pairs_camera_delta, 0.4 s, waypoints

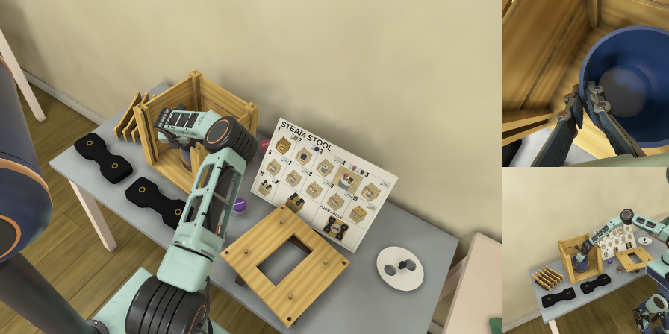R -259 -90 1350, -6 15 99, 100 2 6, 8. Base. Camera 1116, 6 -63 -78

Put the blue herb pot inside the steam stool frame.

position x=-1 y=+4 z=+3 rotation rx=+0.1 ry=+0.7 rz=-0.6 grip=-8
